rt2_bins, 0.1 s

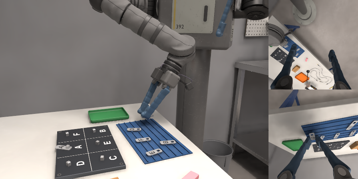R 460 -57 844, 40 -37 -84, 68 73 0, 16. L 400 222 1108, 0 0 -100, 11 99 0, 124. Camera 1123 240 1128, -86 -44 -27, -45 89 0

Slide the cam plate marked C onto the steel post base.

0 140 128 132 128 128 141 226 128 128 128 128 128 128 0
